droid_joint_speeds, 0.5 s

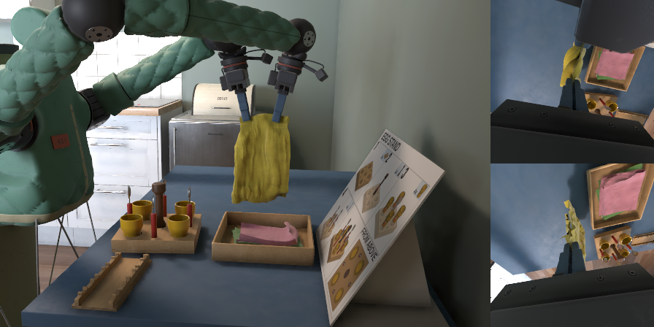R joints 125 23 -117 82 -49 94 42, 813 -76 272, -22 -3 -97, 12 -99 0, 3. L joints 123 19 -103 99 107 -83 84, 734 -85 273, 22 4 -97, 13 -99 -1, 2. Torso joints 462. Base. Camera 994 -1276 419, -21 95 -22, 98 22 2

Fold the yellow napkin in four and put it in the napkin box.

[-0.05, 0.01, -0.03, 0.08, -0.05, -0.12, 0.04, 0.95, -0.06, 0.01, -0.06, 0.08, -0.07, 0.09, 0.04, 1.00, -0.001, 0.000, 0.000, 0.000]
